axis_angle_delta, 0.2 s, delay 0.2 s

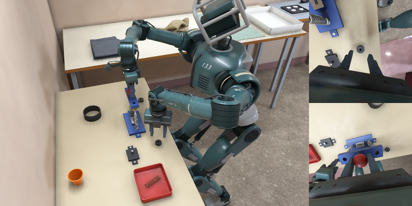R 455 16 993, -1 0 -100, 0 -100 0, 38. L 380 179 866, 0 0 -100, -90 44 0, 44. Base. Camera 613 945 1691, -21 -74 -63, -96 28 -1

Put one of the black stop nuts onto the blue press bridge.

right position: 0.0 0.3 0.1; rotation: 0.77 -0.13 0.62 0.1; gripper: 2.5
left position: 0.0 0.0 0.0
base: 0.0 0.0 0.0
